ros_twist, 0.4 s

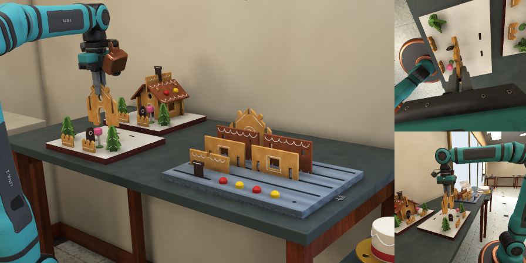R 432 267 181, 0 -1 -100, 97 24 0, 7. Camera -232 -1210 474, 55 79 -27, 81 -58 -4

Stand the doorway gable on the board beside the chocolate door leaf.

twist: {linear: {x: -0.008, y: 0.013, z: -0.072}, angular: {x: 0.00, y: 0.00, z: 0.00}}
gripper: {position: 0.008}
